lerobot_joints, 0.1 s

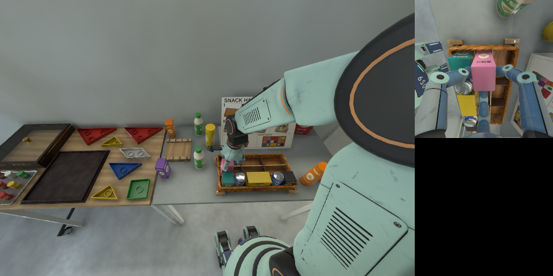R joints -9 8 128 -1 35 47, 338 60 926, 0 2 -100, 80 -60 -1, 41, tips 0 -29 146, 26 14 146, -23 13 146. Torso joints 248. Base. Camera 50 200 1490, 62 -9 -78, -14 -99 0
{"j1.pos": -8.9, "j2.pos": 7.7, "j3.pos": 128.2, "j4.pos": -0.8, "j5.pos": 34.9, "j6.pos": 46.7, "grip.pos": 29, "thumb_x.pos": 0.0, "thumb_y.pos": -29.3, "thumb_z.pos": 146.3, "index_x.pos": 26.3, "index_y.pos": 13.7, "index_z.pos": 146.0, "middle_x.pos": -22.6, "middle_y.pos": 13.3, "middle_z.pos": 145.9, "t1.pos": 247.9, "forward.pos": 0.0, "left.pos": 0.0, "turn_left.pos": 0.0}

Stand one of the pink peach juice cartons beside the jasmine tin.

{"j1.pos": -9.0, "j2.pos": 8.5, "j3.pos": 128.7, "j4.pos": -0.8, "j5.pos": 33.4, "j6.pos": 46.7, "grip.pos": 18, "thumb_x.pos": 0.5, "thumb_y.pos": -15.9, "thumb_z.pos": 141.6, "index_x.pos": 11.7, "index_y.pos": 1.6, "index_z.pos": 139.0, "middle_x.pos": -11.0, "middle_y.pos": 6.5, "middle_z.pos": 141.3, "t1.pos": 248.0, "forward.pos": -0.2, "left.pos": -0.1, "turn_left.pos": 0.0}
